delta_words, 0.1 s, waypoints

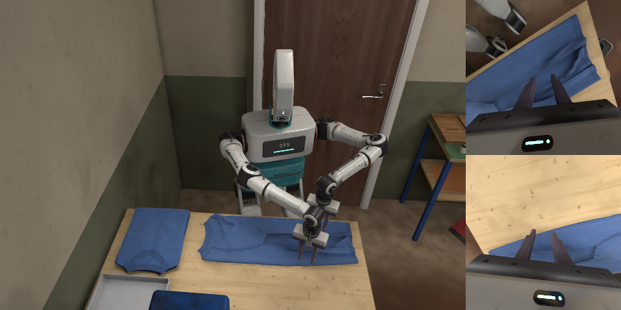R 270 1298 915, 0 100 0, -90 0 44, 40. L 348 1299 1079, 0 100 0, 90 0 -44, 40. Base. Camera 1387, -2 63 78, 100 3 0

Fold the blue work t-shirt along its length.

R right 1 away 1 ccw 1 L right 2 away 1 tipaway 0 B506500584
